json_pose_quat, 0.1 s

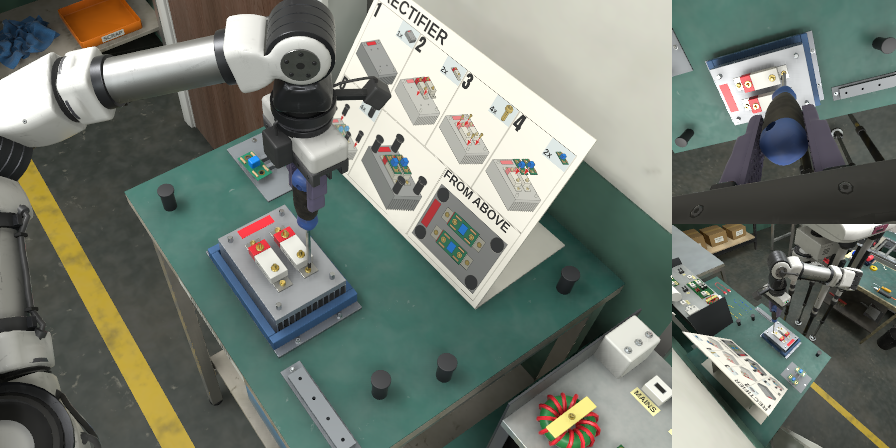R 603 234 242, -1 0 -100, 18 -98 -1, 33. Base. Camera 429 -288 906, 23 55 -80, 93 -38 0
{"arm": {"position": [0.603, 0.234, 0.242], "rotation": [0.002, -0.996, -0.089, 0.004], "gripper": 0.033}, "base": [0.000, 0.000, 0.000]}

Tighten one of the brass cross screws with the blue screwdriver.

{"arm": {"position": [0.602, 0.235, 0.242], "rotation": [0.005, -0.936, -0.352, 0.002], "gripper": 0.024}}
